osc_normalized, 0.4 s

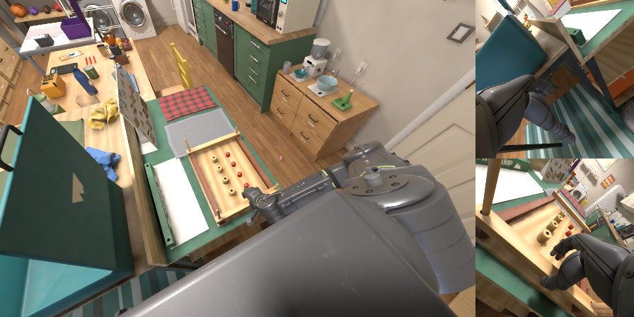R 318 -198 900, 4 -2 -100, 100 3 4, 42, tips 13 12 104, 20 66 105, 5 67 106, -8 34 55, -18 33 50. L 141 320 892, 0 0 -100, -100 0 0, 81, tips 13 10 103, 18 -89 104, 3 -90 105, -11 -90 102, -24 -88 86. Base. Camera 114 -33 1606, 50 -26 -83, -47 -88 0

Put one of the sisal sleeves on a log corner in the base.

[0.061, 0.029, 0.117, 0.000, 0.000, 0.144, -0.06, 0.000, 0.000, 0.000, 0.000, 0.000, 0.000, 0.000, 0.000, 0.000, 0.000, 0.000, 0.000, 0.000, 0.000, 0.000, 0.000, 0.000, 0.000, 0.000, 0.000, 0.000, -1.00, 0.000, 0.000, 0.000, 0.000, 0.000, 0.000, 0.000, 0.000, 0.000, 0.000, 0.000, 0.000, 0.000, 0.000, 0.000, 0.000, 0.000, 0.000]
